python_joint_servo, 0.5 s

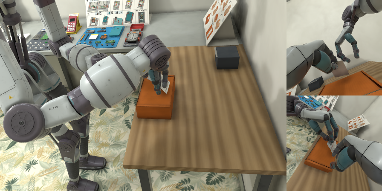R joints 40 35 -30 102 72 -84 -47, 603 -148 912, 0 -3 -100, 12 99 -3, 25, tips 21 35 153, 30 80 155, 6 80 155. L joints 3 12 -39 114 -80 -33 86, 558 -60 921, 84 -18 -52, -53 0 -85, 0, tips 22 -48 152, 30 -63 155, 5 -66 154. Torso joints 551. Base. Camera 718 -963 1531, -18 76 -62, 98 13 -11
right.servo_j([0.690, 0.611, -0.523, 1.779, 1.253, -1.467, -0.824])
right.gripper.move(0.025)
right.move_thumb(0.021, 0.035, 0.153)
right.move_index(0.030, 0.080, 0.155)
right.move_middle(0.006, 0.080, 0.155)
left.servo_j([0.054, 0.212, -0.683, 1.990, -1.401, -0.573, 1.495])
left.gripper.move(0.000)
left.move_thumb(0.022, -0.048, 0.152)
left.move_index(0.030, -0.063, 0.155)
left.move_middle(0.005, -0.066, 0.154)
torso.move(0.551)
base.move(0.000, 0.000, 0.000)

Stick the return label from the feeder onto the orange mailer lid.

right.servo_j([0.689, 0.612, -0.522, 1.780, 1.254, -1.466, -0.824])
right.move_thumb(0.022, 0.035, 0.153)
right.move_middle(0.006, 0.081, 0.154)
left.servo_j([0.058, 0.217, -0.712, 1.994, -1.407, -0.595, 1.496])
left.move_thumb(0.023, -0.057, 0.150)
left.move_index(0.029, -0.054, 0.151)
left.move_middle(0.006, -0.063, 0.153)
